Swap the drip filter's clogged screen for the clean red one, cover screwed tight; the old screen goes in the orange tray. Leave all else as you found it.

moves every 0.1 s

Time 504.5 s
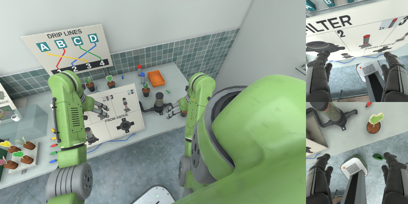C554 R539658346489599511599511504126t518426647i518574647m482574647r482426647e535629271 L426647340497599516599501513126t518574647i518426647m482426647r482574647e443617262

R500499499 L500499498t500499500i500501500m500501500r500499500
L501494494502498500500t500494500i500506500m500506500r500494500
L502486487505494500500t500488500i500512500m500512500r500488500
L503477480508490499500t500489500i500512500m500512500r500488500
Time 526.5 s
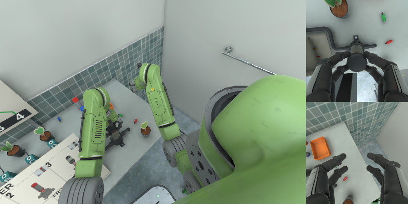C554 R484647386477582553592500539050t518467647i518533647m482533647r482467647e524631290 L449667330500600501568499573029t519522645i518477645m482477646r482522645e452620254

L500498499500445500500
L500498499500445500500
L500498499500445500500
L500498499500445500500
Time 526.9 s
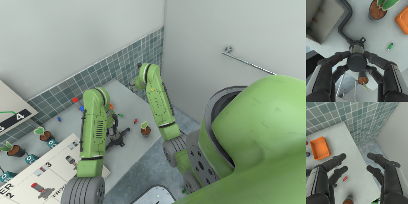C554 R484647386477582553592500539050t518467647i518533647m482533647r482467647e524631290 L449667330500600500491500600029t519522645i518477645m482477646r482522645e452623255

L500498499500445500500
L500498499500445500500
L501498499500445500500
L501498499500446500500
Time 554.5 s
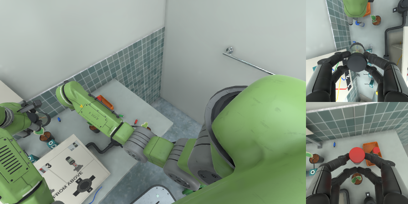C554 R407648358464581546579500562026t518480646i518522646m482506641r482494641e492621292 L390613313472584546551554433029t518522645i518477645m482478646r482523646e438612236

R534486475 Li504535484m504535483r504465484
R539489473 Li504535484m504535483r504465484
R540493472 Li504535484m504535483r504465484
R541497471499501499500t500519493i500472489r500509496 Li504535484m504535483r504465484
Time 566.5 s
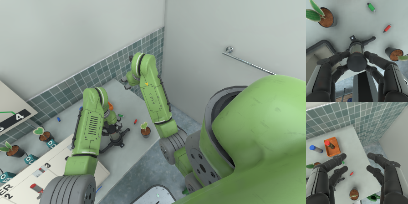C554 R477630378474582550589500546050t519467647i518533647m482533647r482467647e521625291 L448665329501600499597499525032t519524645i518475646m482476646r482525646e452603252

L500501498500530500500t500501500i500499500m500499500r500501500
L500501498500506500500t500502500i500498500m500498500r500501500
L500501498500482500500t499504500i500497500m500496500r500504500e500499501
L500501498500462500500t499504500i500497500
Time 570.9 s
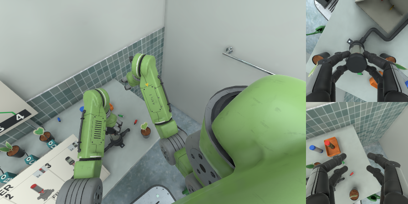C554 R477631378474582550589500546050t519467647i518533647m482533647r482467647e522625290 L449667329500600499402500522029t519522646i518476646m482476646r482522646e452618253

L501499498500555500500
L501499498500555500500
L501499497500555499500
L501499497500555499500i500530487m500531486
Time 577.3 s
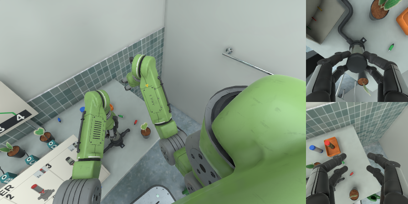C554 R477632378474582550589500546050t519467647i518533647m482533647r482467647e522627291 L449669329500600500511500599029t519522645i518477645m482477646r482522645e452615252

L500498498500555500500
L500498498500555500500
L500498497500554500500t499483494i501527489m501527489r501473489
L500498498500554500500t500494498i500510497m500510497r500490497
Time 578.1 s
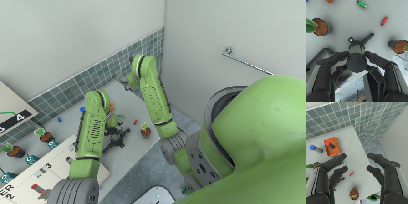C554 R477632378474582550589500546050t519467647i518533647m482533647r482467647e522627291 L449669329500600500600500508034t520524645i518474646m482474646r482525646e452609251

L500499498500482500500t500504500i500497500m500497500r500503500
L500499498500463500500t499504500r500503500
L500499498500450500500t499502500i500497500r500503500
L500499499500446500500m500498500r500503500
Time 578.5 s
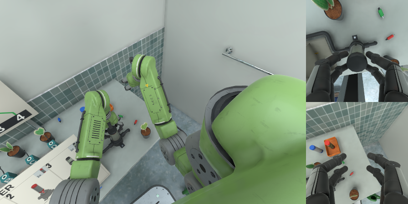C554 R477632378474582550589500546050t519467647i518533647m482533647r482467647e522627291 L449669329500600500577500563041t519528646i518471646m482471646r482528646e452611251

L499500499500445500500t500501500m500498500
L500500499500445500500t500502501i500499500m500498500
L500499499499445500500
L500499499499445500500r500501501
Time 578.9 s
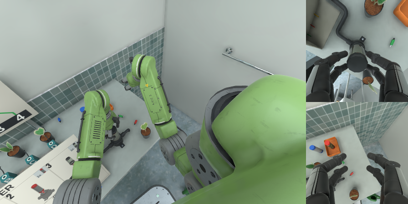C554 R477632378474582550589500546050t519467647i518533647m482533647r482467647e522627291 L449669329501600499505501600044t519530646i518470646m482470646r482530646e452615252

L500499498500446501500
L500499498500445501500
L500500499500445500500
L499500499500446500500
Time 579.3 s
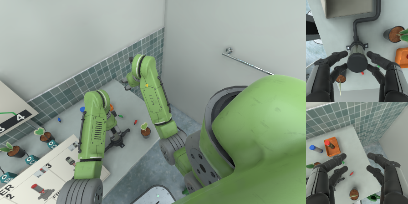C554 R477632378474582550589500546050t519467647i518533647m482533647r482467647e521627291 L449669329500600500429501571044t519530646i518470646m482469646r482531647e452619253

L500499498500446500500
L500499499500445500500
L500500499500445500500
L500499499499445500500
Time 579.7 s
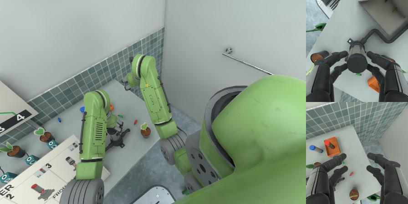C554 R477632378474582550589500546050t519467647i518533647m482533647r482467647e522627291 L449669329500600500400500495044t519530646i518470646m482469646r482531647e452622253

L500499499499445500500
L500499498500445501500
L500499498500445501500
L500500499500445500500
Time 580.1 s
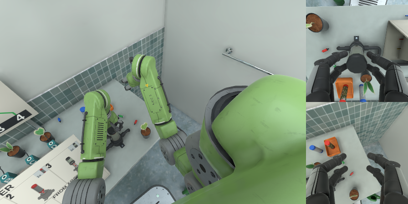C554 R477632378474582550589500546050t519467647i518533647m482533647r482467647e522627291 L449669329500600499437500422044t519530646i518470646m482469646r482531647e452625254

L499499499500445500500
L499499498500446500500
L500499499500448500500t500497500i500502501m500503500r500497500
L500500499500457500500t500492500i500508501m500508500r500491500
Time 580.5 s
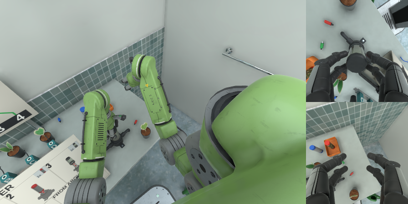C554 R477632378474582550589500546050t519467647i518533647m482533647r482467647e522627291 L449669329501600499511499401042t519529646i518471647m482471646r482530647e452628255

L500499499500469500500t500498500i500503500m500504500r500496499
L500499498500483501500t500489497i500516495m500516496r500483495
L500499498t500481493i500528489m500529489r500472489
Lt500474489i500537482m500537482r500464482
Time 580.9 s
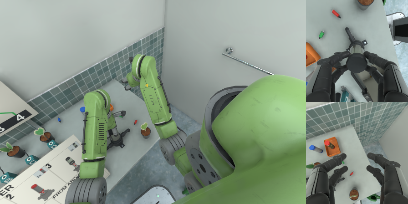C554 R477632378474582550589500546050t519467647i518533647m482533647r482467647e522627291 L449669329500600499532499405030t519522645i518476646m482476646r482523646e452628255

Lt499477490r500465483
L500498498500502499500
L500498498500511499500
L500498498501523500500
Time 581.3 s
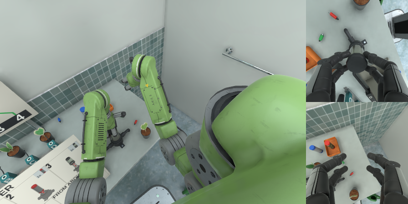C554 R477632378474582550589500546050t519467647i518533647m482533647r482467647e522627291 L449669328501600499521499402029t519522645i518476646m482477646r482522645e452628254

L500499498501538500500
L500499498500549500500
L500499498500553500500
L500499498500553499500
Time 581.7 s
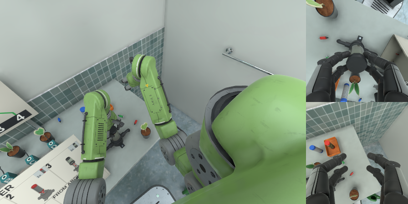C554 R477632378474582550589500546050t519467647i518533647m482533647r482467647e522627291 L449669328500600500450500413029t519522645i518476646m482477646r482522645e452627254

L501499498500553499500
L501499498500554500500
L501499498500554500500
L501499498500554499500
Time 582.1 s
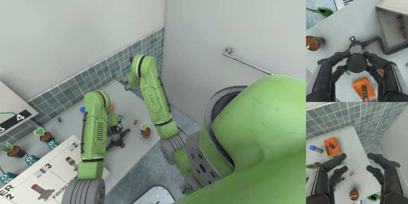C554 R477632378474582550589500546050t519467647i518533647m482533647r482467647e522627291 L449669329500600499403500477029t519522645i518477646m482477646r482522645e452624253

L501499498500554499500
L501499498500554500500
L501499498500554500500
L501499497500553499500
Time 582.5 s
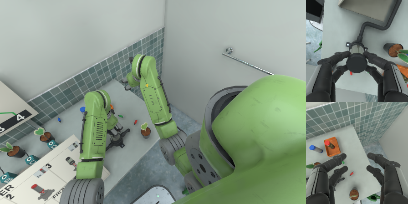C554 R477632378474582550589500546050t519467647i518533647m482533647r482467647e522627291 L449669329500600500417500555029t519522645i518477646m482477646r482522645e452622253

L500499497500553499500
L500499498500554499500
L501499497500554500500
L500499497500552500500
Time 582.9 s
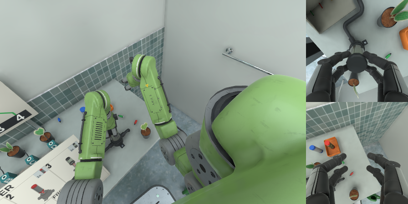C554 R477632378474582550589500546050t519467647i518533647m482533647r482467647e522627291 L449670329500600500483500598029t519522645i518477646m482477646r482522645e452619252

Re499501501 L500499498500543499500e499490500
L500499497500533499500
L500498497500528500500
L500498498500527500500
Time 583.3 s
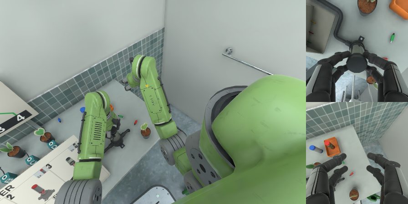C554 R477633378474582550589500546050t519467647i518533647m482533647r482467647e522627291 L449670329500600500533500594029t519522645i518477646m482477646r482522645e452617251

L500499498500527500500
L500498497500527500500
L500498497500527500500
L500499498500528500500
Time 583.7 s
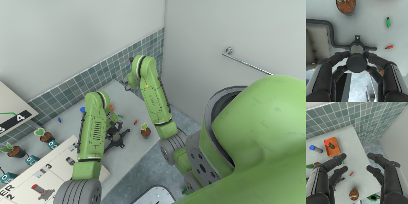C554 R477633378474582550589500546050t519467647i518533647m482533647r482467647e522627291 L449670328500600500568500573029t519522645i518477646m482477646r482523645e452615251

L500499498500528500500
L500498498500528500500
L500498498500529500500
L500499499500496500500m500530485
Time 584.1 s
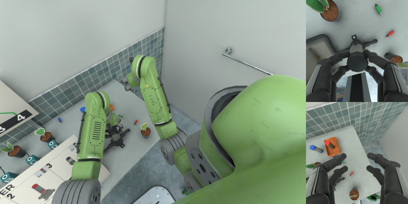C554 R477633378474582551589500546050t519467647i518533647m482533647r482467647e522627291 L449670328500600500588500548029t523522645i518476646m482481645r482521645e452614252

hold
hold
Li501535483m501529485r501468484
hold
